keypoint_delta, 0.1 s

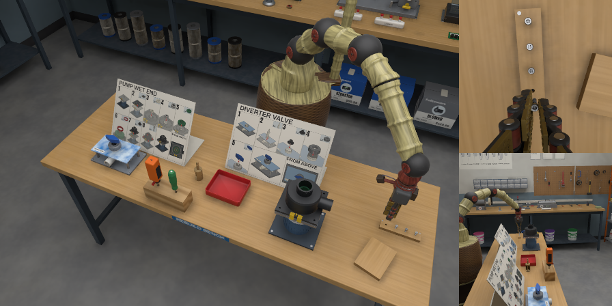R 583 1174 786, 0 100 -1, -44 -1 -90, 7. Base. Camera 1259, -1 72 69, 100 2 0

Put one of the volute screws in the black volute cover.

R484447495496499496500500509 B500500500
